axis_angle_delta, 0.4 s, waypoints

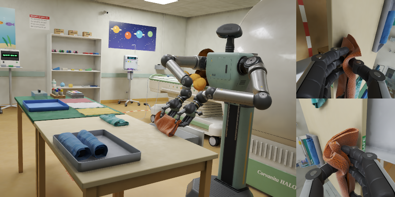R 610 -3 874, 76 1 -65, -65 0 -76, 5, tips 0 -14 146, 23 0 146, 0 8 148, -23 1 146. L 603 143 868, 76 -1 -65, 65 -1 76, 5, tips 0 13 145, 23 -3 146, 0 -9 148, -23 -2 146. Base. Camera 1578 1318 1233, -53 -83 -15, -85 53 5

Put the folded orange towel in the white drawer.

right position: -0.8 -1.4 1.5; rotation: 0.03 1.00 -0.05 6.6; gripper: 0.0; thumb: 0.0 1.6 -0.7; index: 0.0 -0.6 -0.3; middle: 0.0 -1.1 -0.4; ring: 0.0 -0.6 -0.3
left position: -0.5 -1.6 1.9; rotation: 0.07 1.00 -0.03 5.7; gripper: 0.0; thumb: 0.0 -1.6 -0.7; index: 0.0 0.5 -0.3; middle: 0.0 1.1 -0.4; ring: 0.0 0.6 -0.3
base: 0.1 0.0 0.0
